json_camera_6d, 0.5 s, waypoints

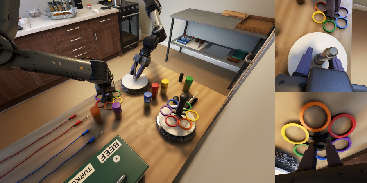R -176 25 761, -7 47 88, -96 19 -18, 26. L -19 -105 802, -45 87 20, -72 -48 50, 42. Base. Camera 579, -1 -71 -70
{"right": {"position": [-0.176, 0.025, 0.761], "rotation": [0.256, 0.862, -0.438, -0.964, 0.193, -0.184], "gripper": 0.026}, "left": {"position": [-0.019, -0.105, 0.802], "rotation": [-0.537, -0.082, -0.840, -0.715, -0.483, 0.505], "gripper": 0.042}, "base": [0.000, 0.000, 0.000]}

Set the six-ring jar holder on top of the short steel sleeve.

{"right": {"position": [-0.155, -0.042, 0.717], "rotation": [0.260, 0.860, -0.438, -0.963, 0.196, -0.185], "gripper": 0.000}, "left": {"position": [0.048, -0.143, 0.827], "rotation": [-0.634, -0.073, -0.770, -0.621, -0.545, 0.563], "gripper": 0.036}, "base": [0.000, 0.000, 0.000]}
